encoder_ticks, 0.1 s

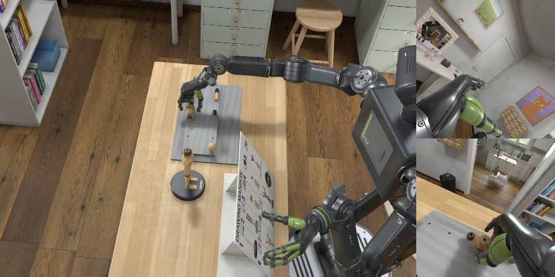R joints 45 50 -26 54 69 -54 4, 609 -492 73, 9 31 -95, 96 -27 1, 35, tips 15 12 125, 15 81 126, 6 44 74, -10 40 66, -21 39 60. L joints 44 26 -10 127 -14 -83 113, 556 303 485, 98 -22 2, -22 -97 -9, 96, tips 15 12 123, 21 -106 124, 4 -106 125, -13 -107 122, -28 -104 102. Torso joints 474. Base. Camera 839 824 1599, -14 -60 -79, -98 20 3
2555,2613,1754,2659,2834,1431,2091,35,15,12,125,15,81,126,6,44,74,-10,40,66,-21,39,60,2547,2340,1940,3493,1893,1104,3333,96,15,12,123,21,-106,124,4,-106,125,-13,-107,122,-28,-104,102,474,0,0,2048

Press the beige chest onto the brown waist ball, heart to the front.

2553,2609,1754,2655,2833,1436,2088,31,15,14,125,15,76,126,6,44,74,-10,40,66,-21,39,60,2547,2340,1940,3494,1893,1104,3332,96,15,12,123,21,-106,124,4,-106,125,-13,-107,122,-28,-104,102,474,0,0,2048
